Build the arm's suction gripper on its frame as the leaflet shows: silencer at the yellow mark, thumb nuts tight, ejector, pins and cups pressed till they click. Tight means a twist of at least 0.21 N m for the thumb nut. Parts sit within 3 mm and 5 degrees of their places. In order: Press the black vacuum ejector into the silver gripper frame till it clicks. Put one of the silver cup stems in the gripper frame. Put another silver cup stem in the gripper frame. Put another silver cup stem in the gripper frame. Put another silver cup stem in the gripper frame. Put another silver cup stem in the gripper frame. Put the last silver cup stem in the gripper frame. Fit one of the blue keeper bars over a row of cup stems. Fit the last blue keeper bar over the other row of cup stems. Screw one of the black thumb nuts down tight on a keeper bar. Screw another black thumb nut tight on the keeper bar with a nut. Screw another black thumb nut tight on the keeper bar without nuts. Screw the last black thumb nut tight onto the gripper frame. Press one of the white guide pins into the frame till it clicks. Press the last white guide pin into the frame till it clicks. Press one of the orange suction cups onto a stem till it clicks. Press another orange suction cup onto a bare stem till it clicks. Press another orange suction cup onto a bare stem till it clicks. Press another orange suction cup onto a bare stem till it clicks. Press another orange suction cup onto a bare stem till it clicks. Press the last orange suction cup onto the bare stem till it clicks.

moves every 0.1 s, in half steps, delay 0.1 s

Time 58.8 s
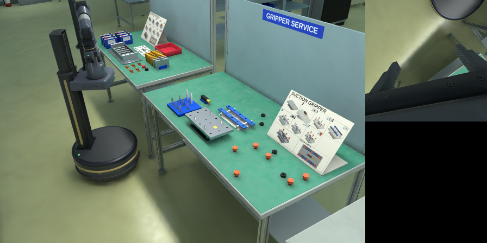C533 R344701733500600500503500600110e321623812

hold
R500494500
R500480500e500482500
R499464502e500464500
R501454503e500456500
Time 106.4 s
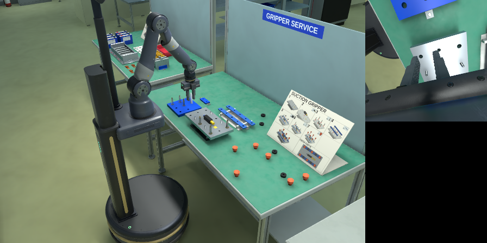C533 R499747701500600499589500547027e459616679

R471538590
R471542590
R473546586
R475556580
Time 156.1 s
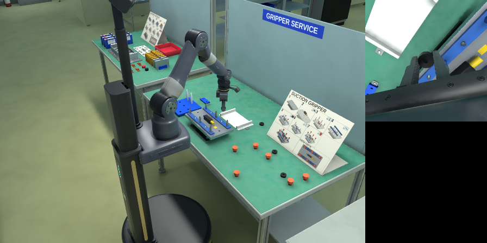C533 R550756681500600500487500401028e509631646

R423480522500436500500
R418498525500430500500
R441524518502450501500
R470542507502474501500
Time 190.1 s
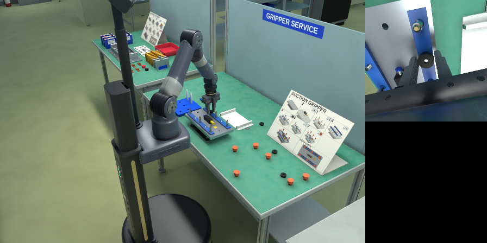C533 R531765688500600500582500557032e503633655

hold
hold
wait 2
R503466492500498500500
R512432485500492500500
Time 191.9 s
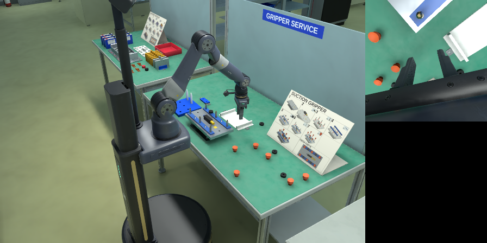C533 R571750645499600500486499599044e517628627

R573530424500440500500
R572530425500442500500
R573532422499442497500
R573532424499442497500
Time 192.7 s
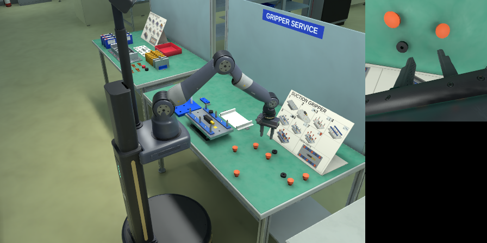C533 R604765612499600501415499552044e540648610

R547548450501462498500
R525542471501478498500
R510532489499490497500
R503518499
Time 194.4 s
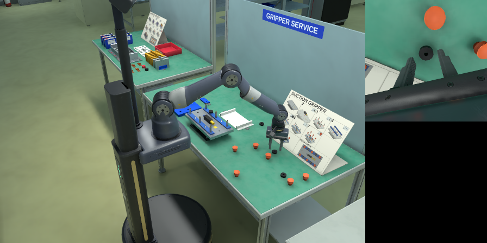C533 R612777603500600500404500529044e548663605

R495542496
R497532497
hold
hold
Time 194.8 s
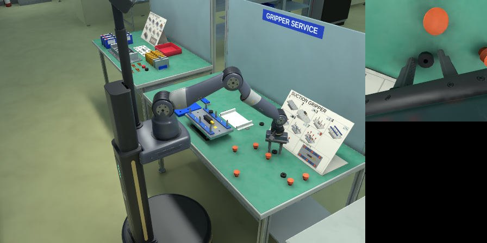C533 R612783602500600500404500529044e550667604

hold
R498498499500500500460
R498498499500500500460
R498498499500500500461
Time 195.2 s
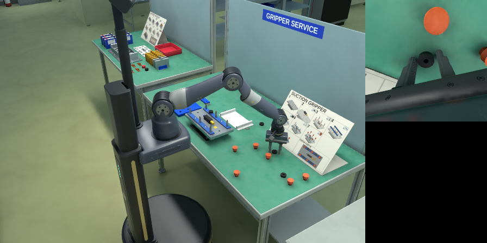C533 R612783602500600500404500529034e550667605

hold
hold
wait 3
R492468506501494498500
R480438514501486498500
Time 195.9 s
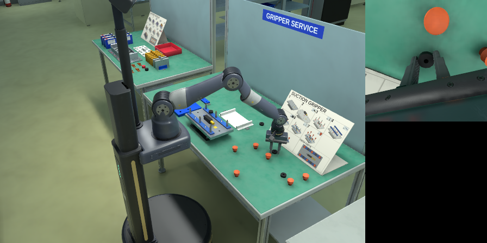C533 R612783602500600500404500529028e550667604

R462422529500470500500
R445428544499456502500
R435434554499446502500
R429442560500440500500
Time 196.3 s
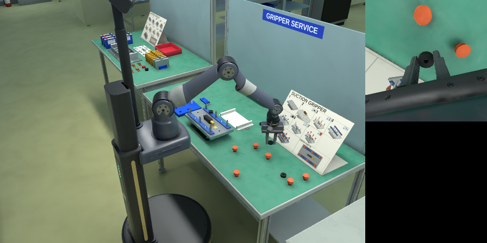C533 R607771607500600500401500513028e542652608

R425448563500436500500
R423454564499436502500
R424460563501436503500
R423462564502434501500
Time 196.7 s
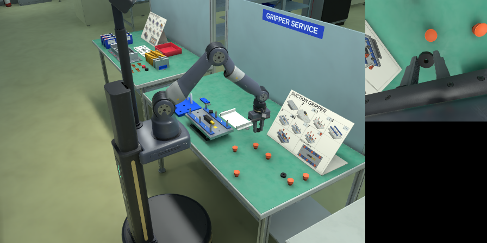C533 R591758621501600500406501467028e530637615

R420464566500432500500
R420466568500432500500
R420472566501434503500
R420476568501432503500
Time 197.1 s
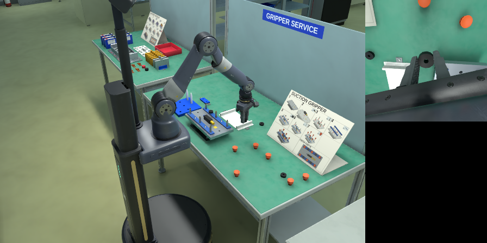C533 R572750637501600500439500421028e518627622

R417484569500430500500
R420496568500432500500
R425520563502436501500
R435544554502444501500
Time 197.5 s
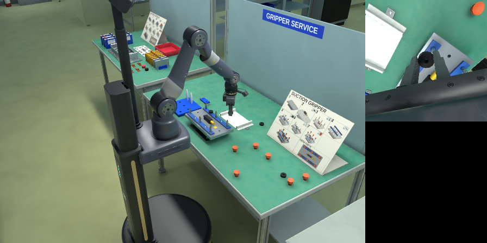C533 R554746653501600499487500401028e507622628

R459552533502466501500
R482550517500484500500
R494536504
R498520499
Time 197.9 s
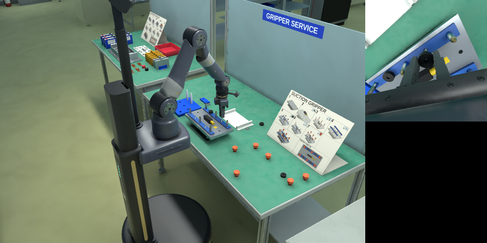C533 R545757661500600500516500401028e508625636

R499506497502500501500
R501502498
hold
hold
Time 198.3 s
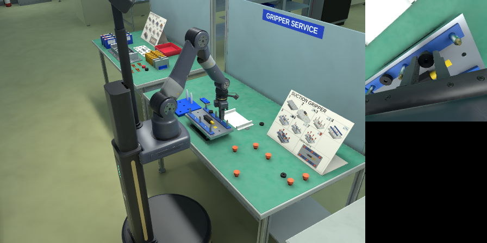C533 R545760661500600500516500401028e510627638

hold
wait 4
R499506496
R499512496
R501512498
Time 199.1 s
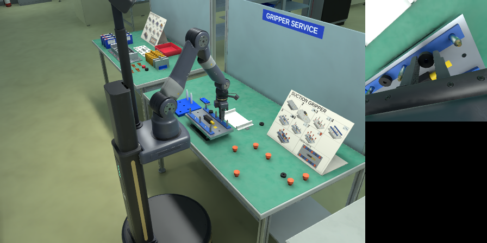C533 R545760661500600500516500401028e510627638

R500512500
R498510499
R499508497500508500500
R501506498500544500500
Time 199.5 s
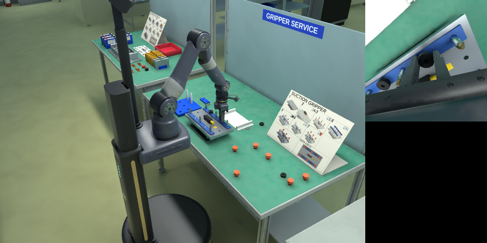C533 R545763661500600500516500401028e512629639

R501502496500582500500
R501502496500602500500
R501502496500604500500
R501502496500606500500
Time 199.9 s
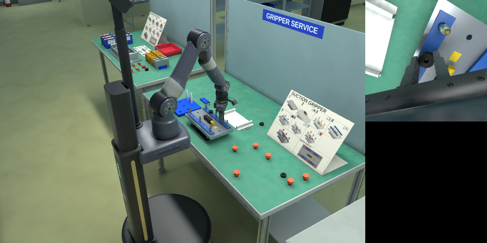C533 R545764661500600500456500410028e512629639

R499502496500606500500
R499502496500606500500
R499502496500606500500
R499502496500604500500
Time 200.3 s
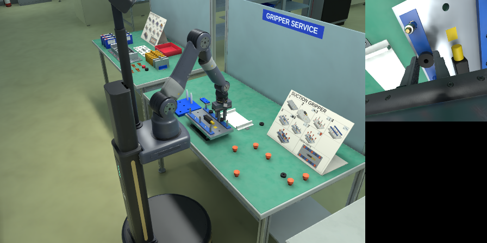C533 R545764661500600500405500468028e512629639

R499502496500606500500
R499502496500606500500
R499502496500606500500
R499502496500606500500
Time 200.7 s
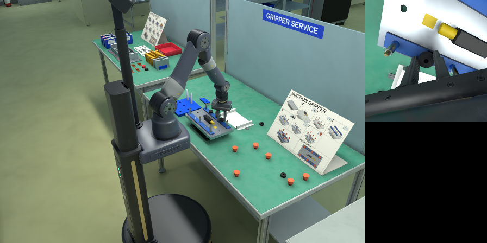C533 R545764661500600500411500545028e512629639

R499502497500608500500
R499502497500604500500
R499502497500604500500
R499502497500608500500
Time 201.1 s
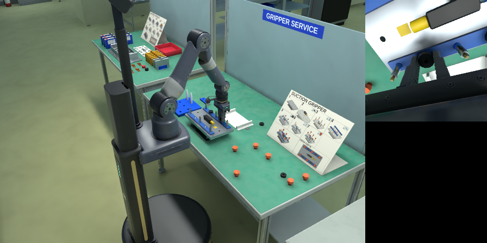C533 R545764661500600500470500595028e512630639

R499502497500606500500
R499502497500606500500
R501502498500606500500
R501502498500604500500
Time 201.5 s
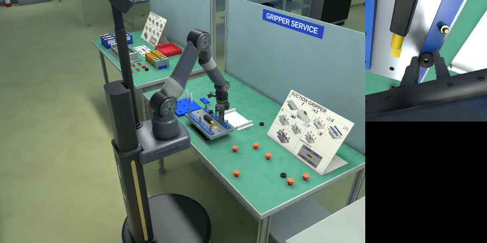C533 R545764661500600500547500588028e512630639

R501502498500606500500
R501502498500606500500
R501502498500608500500
R501502498500606500500
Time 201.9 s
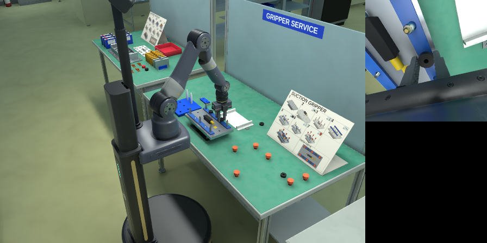C533 R545764661500600500596500529028e512630639

R501502498500606500500
R501502498500606500500
R501502498500600500500
R501502498500562500500
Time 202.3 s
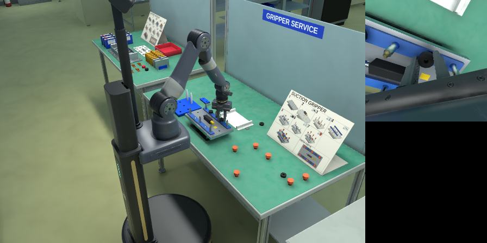C533 R545764661500600500588500452028e512630639

hold
R501502498500504500500
hold
hold
R501502498500500500510
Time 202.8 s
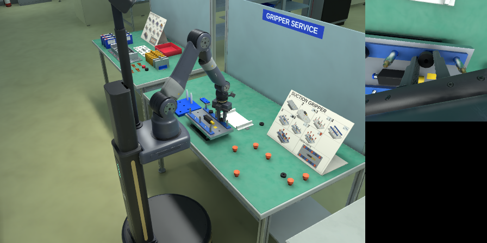C533 R545764661500600500578500437028e513630639

R501502498500500500508
hold
R499498497
R499498497500492500500
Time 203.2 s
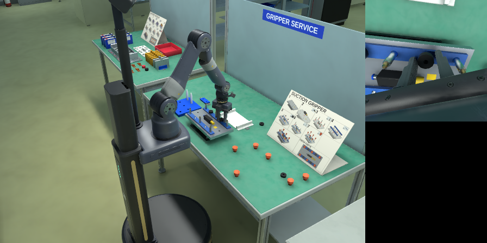C533 R545764661500600500578500437036e513630640

R499498497500452500500
R500498500501410498500
R500498500501392498500
R499500497500390500500
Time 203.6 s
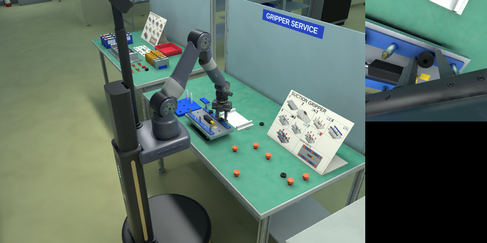C533 R545764661500600500595500468036e513630640

R499500497500388500500
R499500497500388500500
R498498499500388500500
R498498499500390500500
